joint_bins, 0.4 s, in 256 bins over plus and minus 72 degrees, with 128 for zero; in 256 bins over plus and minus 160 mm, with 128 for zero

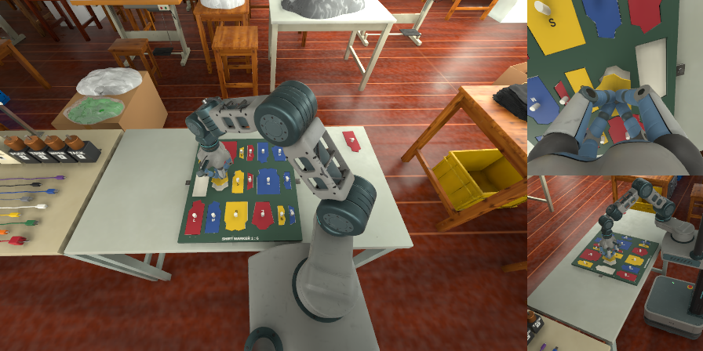R joints 20 -74 37 89 1 55 26, 476 299 63, 0 0 -100, 89 46 0, 5, tips 0 -10 157, 12 0 157, 0 14 158, -12 0 156. Torso joints 580. Base. Head -4 56. Camera 11 159 720, 56 -4 -83, -7 -100 0

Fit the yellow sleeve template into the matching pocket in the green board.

127 128 129 128 128 127 131 0 128 123 132 135 129 134 128 134 134 121 129 134 128 128 128 128 128 128
